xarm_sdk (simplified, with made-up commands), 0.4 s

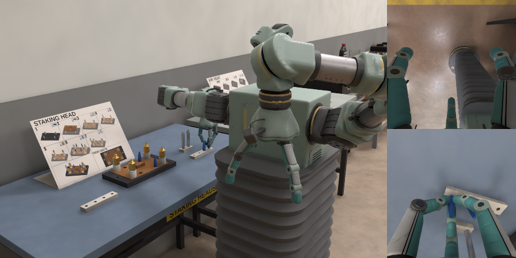R -348 -561 44, 0 1 -100, 98 -20 0, 8, tips 0 -12 145, 10 6 146, -12 7 145. L 486 229 366, 0 0 -100, 51 -86 0, 142, tips 0 82 147, 71 -41 147, -71 -41 147. Base. Camera 1139 570 698, -74 -61 -30, -63 77 -2
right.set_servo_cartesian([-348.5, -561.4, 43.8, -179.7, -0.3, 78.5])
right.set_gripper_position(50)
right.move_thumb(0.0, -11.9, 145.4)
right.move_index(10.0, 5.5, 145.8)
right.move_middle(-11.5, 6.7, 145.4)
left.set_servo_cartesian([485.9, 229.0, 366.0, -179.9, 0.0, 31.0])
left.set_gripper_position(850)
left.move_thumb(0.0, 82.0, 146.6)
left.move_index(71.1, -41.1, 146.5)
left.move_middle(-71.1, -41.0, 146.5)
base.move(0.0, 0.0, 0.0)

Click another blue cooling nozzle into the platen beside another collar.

right.set_servo_cartesian([-293.2, -565.4, 123.7, -180.0, 0.0, 79.5])
right.set_gripper_position(27)
right.move_thumb(0.0, 5.0, 135.6)
right.move_index(-13.0, -7.5, 128.8)
right.move_middle(9.5, -5.3, 130.4)
left.set_servo_cartesian([485.9, 229.2, 366.0, -180.0, 0.0, 31.0])
base.move(0.2, 0.0, 0.0)
